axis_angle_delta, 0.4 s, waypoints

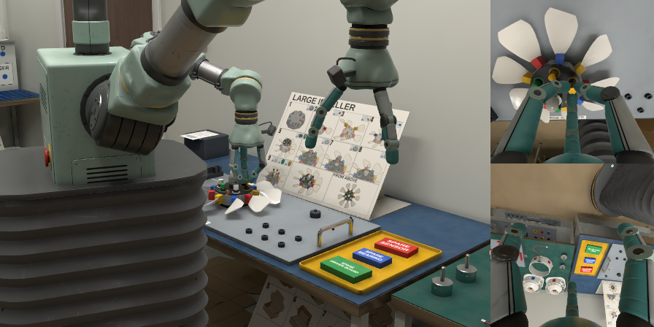R 389 -347 343, 0 0 -100, 0 100 0, 142, tips 0 -82 147, 71 41 147, -71 41 147. L 447 318 89, 0 0 -100, 76 -65 1, 8, tips 0 12 146, 11 -6 146, -10 -6 146. Base. Camera -135 -1200 584, 34 90 -27, 93 -36 0

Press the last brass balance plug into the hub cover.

right position: 0.0 0.0 0.0
left position: 0.0 0.0 -0.9; gripper: 0.0; thumb: 0.0 -1.3 -0.6; index: -1.5 1.0 -1.0; middle: 1.6 0.9 -1.0
base: 0.0 0.0 0.0
